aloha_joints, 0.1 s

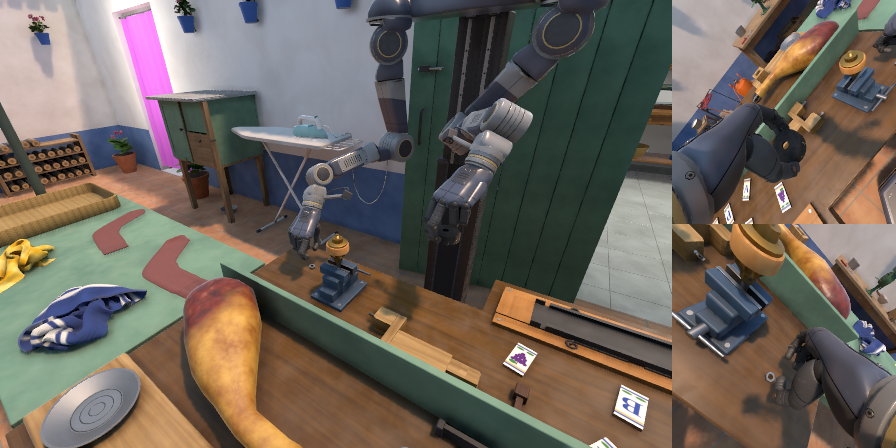R joints 57 -4 -36 83 23 -50 -44, 438 -253 50, 0 1 -100, 98 20 0, 17, tips 17 24 106, 17 69 108, 6 44 74, -10 40 66, -22 39 60. L joints -89 38 104 117 -10 -78 -49, 415 118 233, 0 0 -100, -94 34 0, 52, tips 15 -13 124, 24 -79 126, 7 -80 125, -10 -43 56, -22 -42 51. Torso joints 771. Base. Camera 996 284 555, -70 -55 -46, -60 80 -4
[-1.553, 0.657, 1.823, 2.045, -0.167, -1.361, -0.848, 0.54, 0.015, -0.013, 0.124, 0.024, -0.079, 0.126, 0.007, -0.080, 0.125, -0.010, -0.043, 0.056, -0.022, -0.042, 0.051, 0.994, -0.076, -0.622, 1.448, 0.400, -0.870, -0.760, 0.18, 0.017, 0.024, 0.106, 0.017, 0.069, 0.108, 0.006, 0.044, 0.074, -0.010, 0.040, 0.066, -0.022, 0.039, 0.060, 0.771, 0.000, 0.000, 0.000]

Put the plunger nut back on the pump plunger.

[-1.552, 0.657, 1.823, 2.045, -0.167, -1.361, -0.848, 0.38, 0.016, -0.026, 0.123, 0.023, -0.074, 0.125, 0.007, -0.074, 0.124, -0.010, -0.043, 0.056, -0.022, -0.042, 0.051, 0.998, -0.069, -0.607, 1.412, 0.423, -0.852, -0.808, 0.18, 0.017, 0.025, 0.107, 0.017, 0.069, 0.108, 0.006, 0.044, 0.074, -0.010, 0.040, 0.066, -0.021, 0.039, 0.060, 0.771, 0.000, 0.000, 0.000]
